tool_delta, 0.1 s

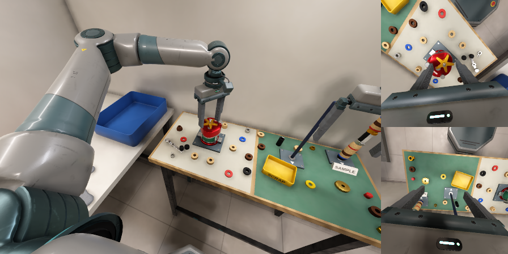R 455 326 283, 0 100 0, -90 0 44, 128. L 79 397 471, 0 100 0, -87 0 -49, 72. Base. Camera 1319, 0 68 74, 100 0 0

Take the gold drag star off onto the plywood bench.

R500500500 L501496500500500573500 B500500500
